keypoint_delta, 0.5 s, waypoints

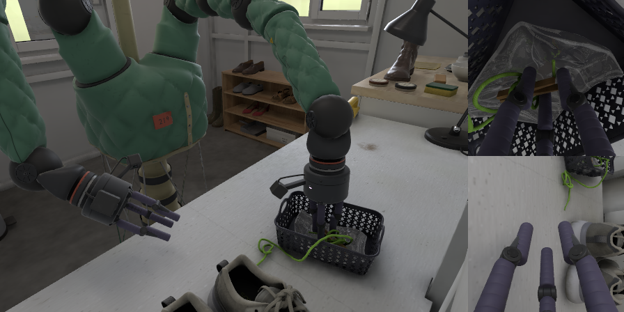R -133 372 430, 85 52 1, 52 -85 8, 32. L 176 420 459, 6 100 -8, -54 10 84, 26. Camera 440, -1 47 89, 100 2 0

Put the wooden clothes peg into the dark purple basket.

L487411521500499499500499500
